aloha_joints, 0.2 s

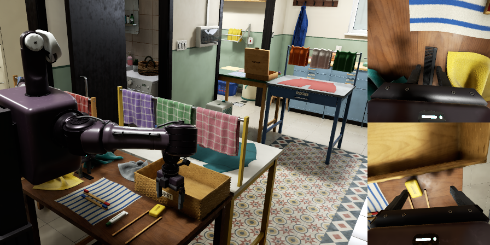R joints 97 59 -116 112 -70 -4 142, 417 -268 83, 0 0 -100, 0 -100 0, 110. L joints 89 63 -122 115 -60 -14 53, 364 277 13, 0 0 -100, -100 -8 0, 40. Torso joints 751. Base. Camera -416 -1057 839, 71 62 -34, 67 -75 3
[1.560, 1.098, -2.132, 2.013, -1.043, -0.241, 0.932, 0.37, 1.699, 1.033, -2.022, 1.957, -1.229, -0.066, 2.470, 1.00, 0.751, 0.000, 0.000, 0.000]

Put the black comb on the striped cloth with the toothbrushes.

[1.560, 1.096, -2.131, 2.012, -1.044, -0.240, 0.934, 0.36, 1.699, 1.033, -2.022, 1.957, -1.229, -0.066, 2.470, 1.00, 0.751, 0.000, 0.000, 0.001]
